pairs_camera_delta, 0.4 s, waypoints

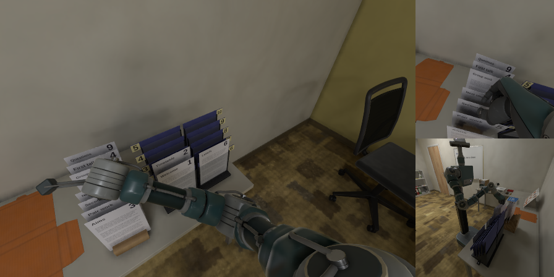R -315 158 570, -30 74 60, -38 -67 64, 4, tips 15 33 125, 16 60 125, 6 44 74, -10 40 66, -22 39 60. Base. Camera 770, 0 -73 -69

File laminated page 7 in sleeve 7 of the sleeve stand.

position x=+0 y=+12 z=+10 rotation rx=+0.0 ry=+0.0 rz=+0.1 grip=-1 thumb thumb_x=+0 thumb_y=+0 thumb_z=-1 index index_x=+0 index_y=+0 index_z=+0 middle middle_x=+0 middle_y=+0 middle_z=+0 ring ring_x=+0 ring_y=+0 ring_z=-1 little little_x=+0 little_y=+0 little_z=+0 | base forward=+0 left=+0 turn_left=+0.0
